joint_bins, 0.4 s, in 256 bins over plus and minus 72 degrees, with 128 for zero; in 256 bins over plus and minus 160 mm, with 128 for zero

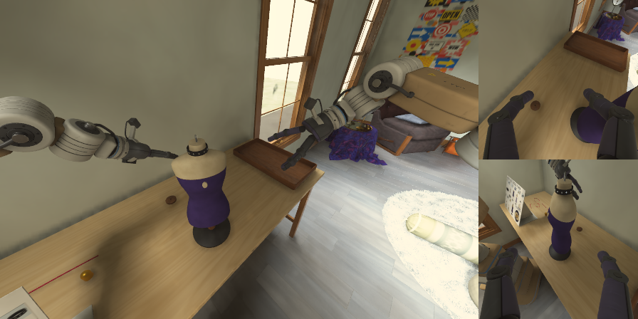R joints 106 26 -91 53 -69 57 133, 499 -113 400, -7 82 -56, 100 7 -2, 126, tips 0 -75 146, 0 74 147. L joints 103 54 -91 106 -54 -17 -144, 566 266 335, 72 -26 -65, -26 -96 10, 82, tips 0 50 146, 0 -49 147. Torso joints 520. Base. Camera 109 0 646, 81 0 -58, 0 -100 0

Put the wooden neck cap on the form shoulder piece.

128 128 128 128 128 128 128 255 128 128 128 128 128 128 108 118 119 114 145 103 124 166 128 128 128 128 128 128 128 128 128 128
